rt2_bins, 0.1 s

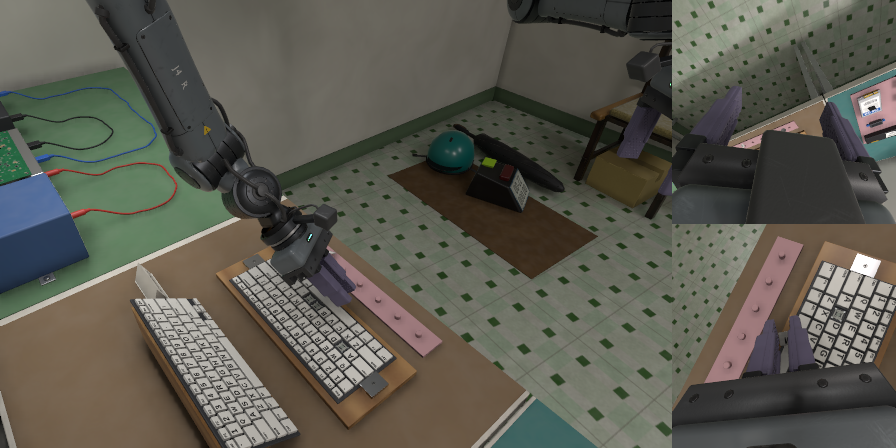R 236 -338 40, 55 37 -75, 56 -83 0, 15. L 462 9 248, 1 -10 -100, 77 -63 7, 94. Base. Camera 595 -657 569, -59 50 -63, 63 77 2

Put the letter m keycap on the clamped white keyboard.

0 124 126 128 128 128 143 224 128 128 128 128 128 128 0 128 128 128
